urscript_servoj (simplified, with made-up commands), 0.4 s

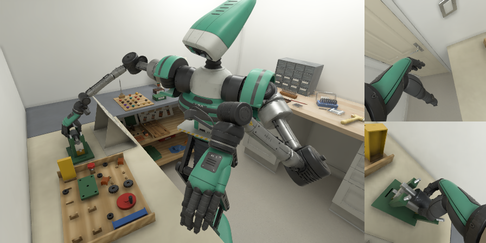R joints 70 105 -102 85 92 -25 1, 303 -687 987, -8 -8 -99, 94 -35 -5, 35, tips 14 20 124, 23 69 126, 6 70 126, -10 43 56, -22 42 51. L joints 52 45 -27 114 48 -102 36, 496 227 1234, 0 0 -100, -100 0 0, 96, tips 15 12 123, 21 -106 124, 4 -106 125, -13 -107 122, -28 -104 102. Torso joints 416. Base. Camera 796 372 1631, -73 -48 -48, -56 83 2
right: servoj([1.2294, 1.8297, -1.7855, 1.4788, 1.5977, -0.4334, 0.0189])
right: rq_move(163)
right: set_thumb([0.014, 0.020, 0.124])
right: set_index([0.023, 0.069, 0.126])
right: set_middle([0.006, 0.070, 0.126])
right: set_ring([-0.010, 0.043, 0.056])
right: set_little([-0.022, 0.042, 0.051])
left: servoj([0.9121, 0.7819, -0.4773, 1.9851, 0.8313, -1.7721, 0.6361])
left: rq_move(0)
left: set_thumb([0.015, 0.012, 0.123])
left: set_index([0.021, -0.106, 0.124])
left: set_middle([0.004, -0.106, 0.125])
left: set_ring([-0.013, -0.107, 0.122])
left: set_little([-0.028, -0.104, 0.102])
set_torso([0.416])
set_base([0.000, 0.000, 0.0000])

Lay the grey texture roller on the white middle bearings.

right: servoj([1.1890, 1.8193, -1.7738, 1.5145, 1.3915, -0.4194, 0.2026])
right: rq_move(202)
right: set_thumb([0.017, 0.063, 0.108])
right: set_index([0.021, 0.045, 0.117])
right: set_middle([0.006, 0.049, 0.117])
right: set_ring([-0.011, 0.043, 0.055])
right: set_little([-0.021, 0.041, 0.051])
left: servoj([0.9095, 0.7846, -0.4746, 1.9884, 0.8330, -1.7718, 0.6366])
set_base([0.000, 0.000, -0.0003])
